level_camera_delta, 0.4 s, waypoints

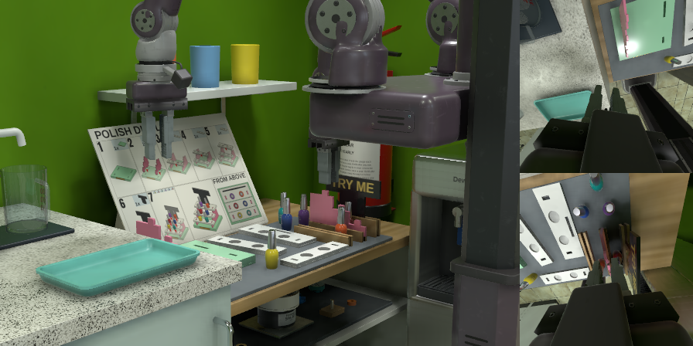R 158 351 1755, 0 100 0, 66 0 75, 19. L -176 222 1340, 0 100 1, 90 -1 43, 19. Base. Camera 493, 0 19 98, 100 0 0

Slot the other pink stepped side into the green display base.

R501505500500500501500 L523494403499537500500
